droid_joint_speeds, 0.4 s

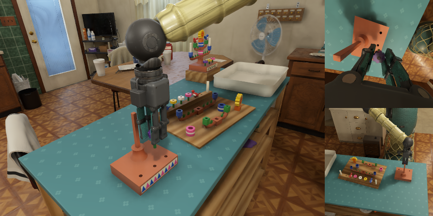R joints 126 15 52 89 -51 -69 -28, 783 23 151, 0 0 -100, -99 14 0, 28. Torso joints 555. Camera 503 370 436, 52 -73 -44, -83 -56 -5

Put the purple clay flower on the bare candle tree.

[-0.14, -0.22, -0.01, -0.16, 0.01, 0.09, 0.06, 0.79, -0.001]
